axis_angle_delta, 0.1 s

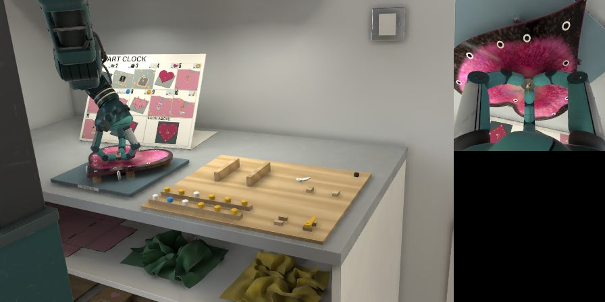R 422 307 899, 0 0 -100, -7 100 0, 19, tips 0 -19 136, 14 8 135, -15 9 136. Base. Camera -411 -641 1314, 77 55 -32, 56 -82 -7

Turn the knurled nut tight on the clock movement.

position: 0.0 -0.1 0.1; rotation: 0.02 0.00 -1.00 27.5; gripper: 0.4; thumb: 0.0 1.9 -1.4; index: -2.1 -1.2 -2.0; middle: 2.4 -1.4 -2.3
base: 0.0 0.0 0.0
